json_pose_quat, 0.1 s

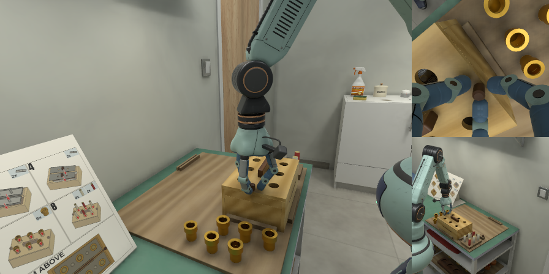R 317 287 118, -1 -2 -100, 75 66 -2, 20, tips 0 -20 146, 14 9 146, -15 9 146. Base. Camera 42 701 399, 68 -66 -30, -71 -71 -5
{"arm": {"position": [0.317, 0.287, 0.118], "rotation": [0.001, 0.410, 0.912, -0.010], "gripper": 0.020, "thumb": [0.000, -0.020, 0.146], "index": [0.014, 0.009, 0.146], "middle": [-0.015, 0.009, 0.146]}, "base": [0.000, 0.000, 0.000]}

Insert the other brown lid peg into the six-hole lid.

{"arm": {"position": [0.317, 0.287, 0.124], "gripper": 0.033, "thumb": [0.000, -0.025, 0.146], "index": [0.022, 0.012, 0.146], "middle": [-0.021, 0.012, 0.146]}}
